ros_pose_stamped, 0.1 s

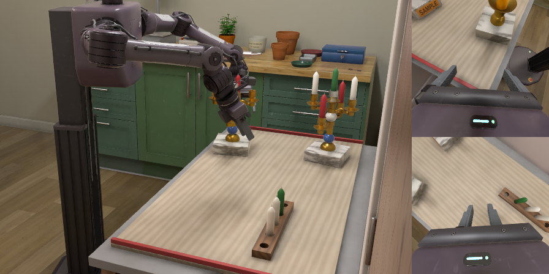R 535 -275 230, 44 23 -87, 47 -88 0, 33. L 502 380 108, 10 -68 -73, -99 -14 -1, 110. Base. Camera 536 -1679 729, -8 94 -34, 100 9 1
right_pose: {position: {x: 0.5355, y: -0.2747, z: 0.2301}, orientation: {x: -0.938, y: -0.234, z: -0.248, w: 0.063}}
right_gripper: {position: 0.0327}
left_pose: {position: {x: 0.5025, y: 0.3801, z: 0.1076}, orientation: {x: 0.699, y: -0.611, z: 0.281, w: 0.242}}
left_gripper: {position: 0.1100}
base: {forward: 0.0000, left: 0.0000, turn_left: 0.000}

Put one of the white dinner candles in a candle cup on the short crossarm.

right_pose: {position: {x: 0.5546, y: -0.3201, z: 0.2165}, orientation: {x: -0.940, y: -0.226, z: -0.248, w: 0.060}}
left_pose: {position: {x: 0.5026, y: 0.3803, z: 0.1075}, orientation: {x: 0.699, y: -0.611, z: 0.281, w: 0.242}}
base: {forward: 0.0001, left: -0.0001, turn_left: 0.000}
